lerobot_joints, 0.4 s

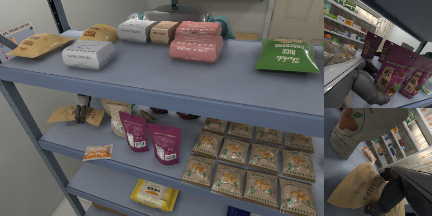R joints 60 25 -39 76 32 -78 4, 631 -246 1196, 9 -24 -97, 95 31 1, 70, tips 15 4 124, 21 89 126, 4 90 125. L joints 4 36 4 110 87 -57 27, 438 211 1190, -1 -91 -42, -100 1 1, 56, tips 15 -11 124, 22 -81 125, 4 -82 125. Torso joints 520. Base. Camera 1222 414 1814, -72 -33 -61, -36 93 -8
{"right_j1.pos": 59.6, "right_j2.pos": 25.4, "right_j3.pos": -38.6, "right_j4.pos": 75.9, "right_j5.pos": 31.8, "right_j6.pos": -77.7, "right_j7.pos": 4.0, "right_grip.pos": 73, "right_thumb_x.pos": 14.8, "right_thumb_y.pos": 4.2, "right_thumb_z.pos": 124.2, "right_index_x.pos": 21.0, "right_index_y.pos": 88.8, "right_index_z.pos": 125.5, "right_middle_x.pos": 4.0, "right_middle_y.pos": 90.4, "right_middle_z.pos": 125.0, "left_j1.pos": 4.0, "left_j2.pos": 36.2, "left_j3.pos": 3.8, "left_j4.pos": 109.7, "left_j5.pos": 86.8, "left_j6.pos": -57.5, "left_j7.pos": 27.3, "left_grip.pos": 58, "left_thumb_x.pos": 14.9, "left_thumb_y.pos": -11.2, "left_thumb_z.pos": 124.4, "left_index_x.pos": 21.5, "left_index_y.pos": -81.5, "left_index_z.pos": 125.2, "left_middle_x.pos": 4.0, "left_middle_y.pos": -82.4, "left_middle_z.pos": 125.4, "t1.pos": 520.2, "forward.pos": 0.0, "left.pos": 0.0, "turn_left.pos": 0.0}

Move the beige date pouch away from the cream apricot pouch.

{"right_j1.pos": 56.8, "right_j2.pos": 33.8, "right_j3.pos": -41.4, "right_j4.pos": 90.3, "right_j5.pos": 33.7, "right_j6.pos": -75.9, "right_j7.pos": -9.2, "right_grip.pos": 71, "right_thumb_x.pos": 14.9, "right_thumb_y.pos": 6.2, "right_thumb_z.pos": 124.4, "right_index_x.pos": 20.9, "right_index_y.pos": 87.0, "right_index_z.pos": 125.7, "right_middle_x.pos": 3.7, "right_middle_y.pos": 89.4, "right_middle_z.pos": 125.1, "left_j1.pos": 4.7, "left_j2.pos": 41.6, "left_j3.pos": 8.6, "left_j4.pos": 107.3, "left_j5.pos": 91.8, "left_j6.pos": -61.8, "left_j7.pos": 25.3, "left_grip.pos": 58, "left_thumb_x.pos": 15.0, "left_thumb_y.pos": -11.0, "left_thumb_z.pos": 124.4, "left_index_x.pos": 21.5, "left_index_y.pos": -81.7, "left_index_z.pos": 125.2, "left_middle_x.pos": 4.0, "left_middle_y.pos": -82.2, "left_middle_z.pos": 125.3, "t1.pos": 520.2, "forward.pos": -0.1, "left.pos": 0.2, "turn_left.pos": 0.0}
